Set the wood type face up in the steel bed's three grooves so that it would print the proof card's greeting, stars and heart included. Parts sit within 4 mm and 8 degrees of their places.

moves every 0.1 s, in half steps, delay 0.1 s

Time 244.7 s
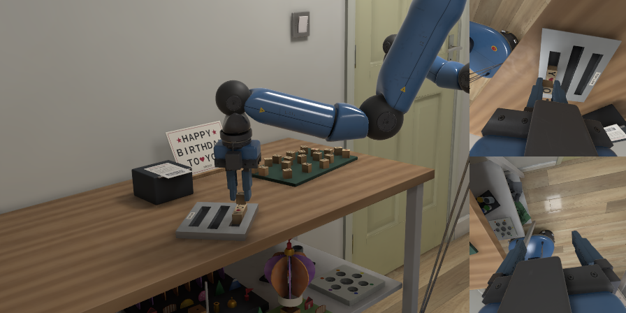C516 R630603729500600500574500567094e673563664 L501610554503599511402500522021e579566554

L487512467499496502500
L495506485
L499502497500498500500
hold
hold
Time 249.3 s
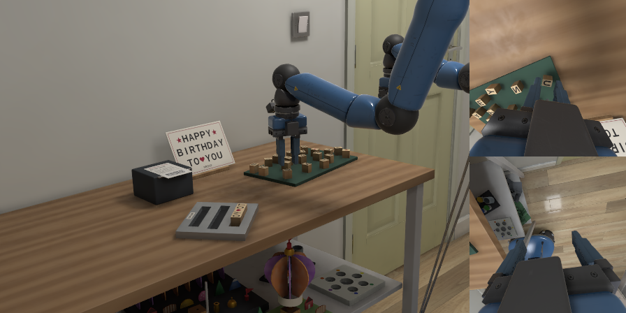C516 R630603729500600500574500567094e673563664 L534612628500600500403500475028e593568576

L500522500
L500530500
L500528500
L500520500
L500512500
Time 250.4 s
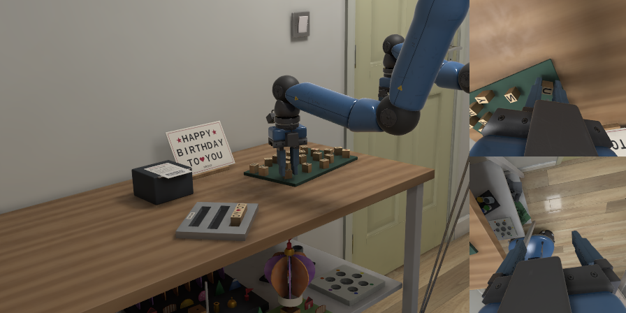C516 R630603729500600500574500567094e673563664 L534619628500600500403500475022e594569576

L500496500
L500486500
L500472500
L501462498
L498458495
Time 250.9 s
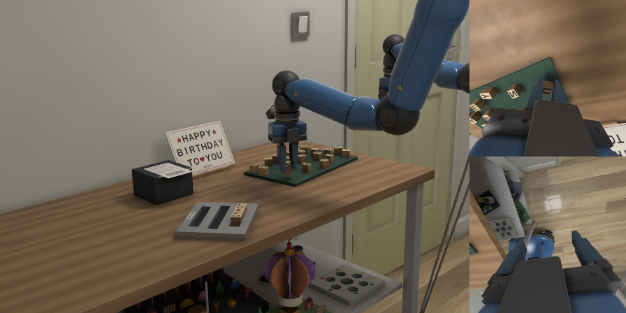C516 R630603729500600500574500567094e673563664 L534615628500600500403500475021e593569576

L488464470500504500500
L476472440500510500500
L465482416500514500500
L459488404498514499500
L456494400498514499500
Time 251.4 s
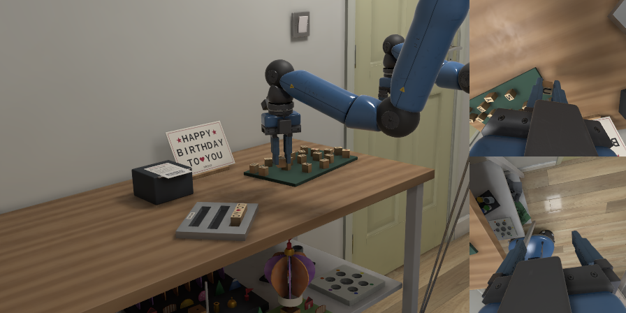C516 R630603729500600500574500567094e673563664 L528607614500600501401500483021e593569572

L456498400500514500500
L459500399499514502500
L459500399497514501500
L456500400498516499500
L456500400500516500500
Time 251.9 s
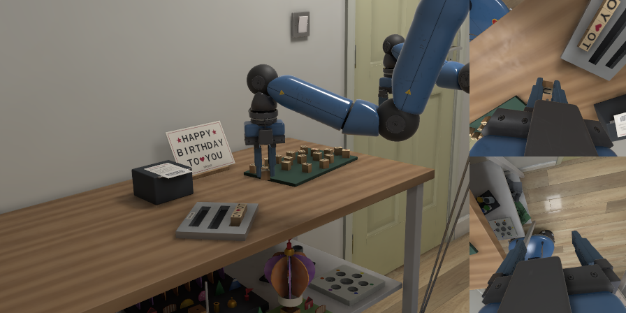C516 R630603729500600500574500567094e673563664 L516607586500600500400500496021e590570565

L457500398499514502500
L456500400499514502500
L458504401498514499500
L459508404498514499500
L464514414499514502500
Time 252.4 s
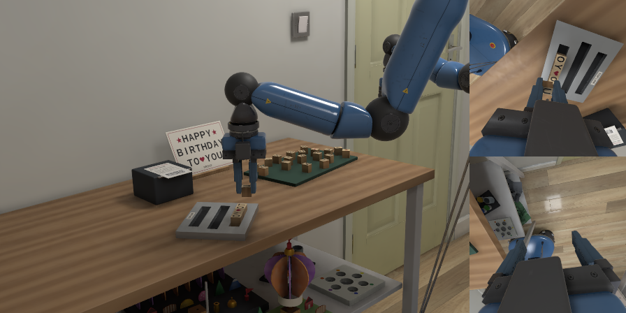C516 R630603729500600500574500567094e673563664 L504608558501600500401501510021e582567558

L469520429499512502500
L478520451
L487518472500504500500
hold
L500502500
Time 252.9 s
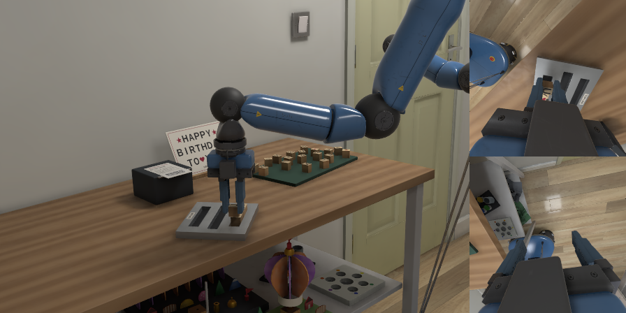C516 R630603729500600500574500567094e673563664 L497613543500600501402500518021e576564552

hold
L500500500
L500502500
L500512500
L501524503
L501524503
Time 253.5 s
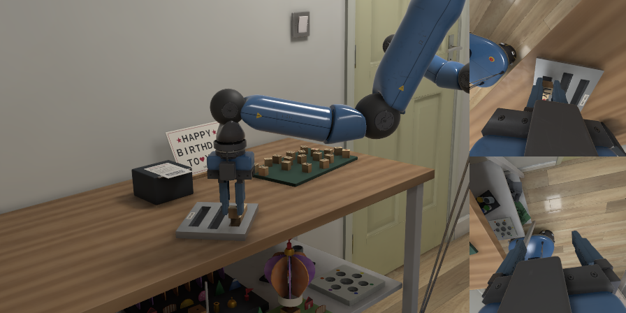C516 R630603729500600500574500567094e673563664 L497614543500600500402500518021e576564552

L500518500
L500516500
L500514500
L500510500
L501506498
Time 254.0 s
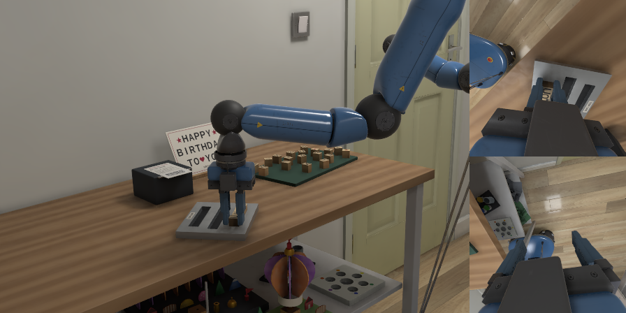C516 R630603729500600500574500567094e673563664 L497619544500600500402500518021e577565552

hold
L500500500
hold
hold
L500500500500500500510
L500500500500500500507
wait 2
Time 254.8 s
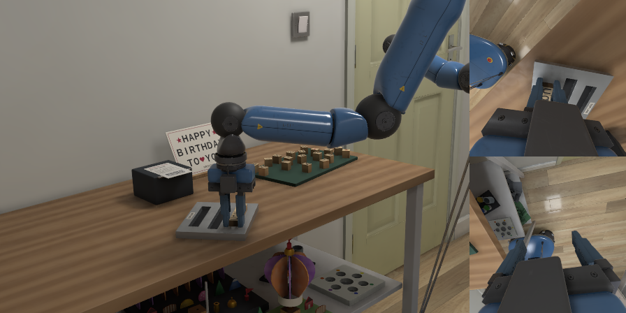C516 R630603729500600500574500567094e673563664 L497620544500600500402500518021e577565552

hold
hold
L500490500
L500470500
L508460518499502502500
